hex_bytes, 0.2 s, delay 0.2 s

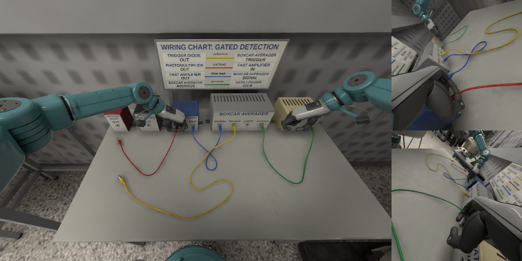R 376 441 381, 0 100 1, -99 0 16, 8, tips 18 31 107, 18 63 108, 7 43 74. L -79 480 410, -2 100 5, -99 -1 -12, 0, tips 19 -38 106, 19 -53 108, 6 -45 63. Base. Head 0 49. Camera 517, 0 76 65, 100 0 0

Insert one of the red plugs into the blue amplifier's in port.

800800800800800800EBC8008008008008008008008008007FE8047FD800800800FFF800800800800800800800800800800800800800800
